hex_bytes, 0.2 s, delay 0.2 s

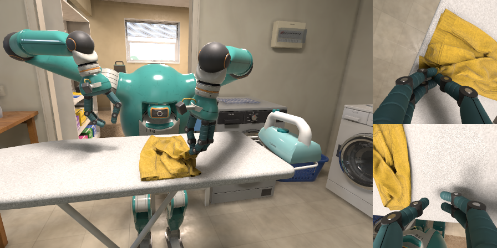R -250 180 647, 23 97 4, -96 23 -16, 20, tips 0 -19 145, 12 18 146, -12 18 146. L 27 217 522, -15 99 7, -56 -15 81, 0, tips 0 7 146, 12 -4 147, -12 -2 147. Camera 1165, 1 28 96, 100 -2 0

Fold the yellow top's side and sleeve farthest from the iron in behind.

800800800800800800D6D80080080080080080080080080087B7F084C80A7DE8E0FFF800800800800800800800800800
